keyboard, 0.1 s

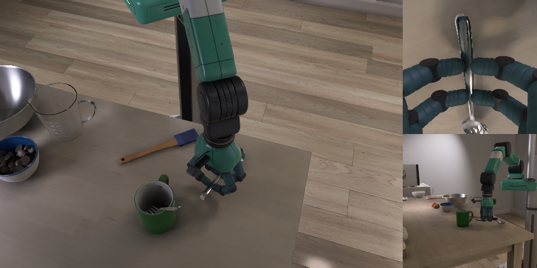R 33 723 449, -1 100 -5, -80 2 60, 5, tips 18 -12 130, 18 8 129, -18 8 130, -18 -9 131. Camera 763, 0 78 63, 100 0 0

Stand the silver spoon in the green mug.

> a2 r16 s2 k4 q6 j2 x5
